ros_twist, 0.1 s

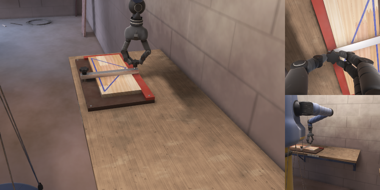R 777 16 923, -1 1 -100, -87 49 2, 30, tips 0 -27 176, 15 27 178, -15 24 177. Base. Camera 203 -1236 1475, 39 79 -48, 90 -43 2

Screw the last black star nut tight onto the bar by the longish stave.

twist: {linear: {x: -0.009, y: -0.001, z: -0.001}, angular: {x: 0.00, y: 0.00, z: 0.00}}
gripper: {position: 0.015}
thumb: {thumb_x: 0.000, thumb_y: 0.000, thumb_z: 0.000}
index: {index_x: 0.000, index_y: 0.000, index_z: 0.000}
middle: {middle_x: 0.000, middle_y: 0.000, middle_z: 0.000}
cmd_vel: {linear: {x: 0.000, y: 0.000}, angular: {z: 0.00}}
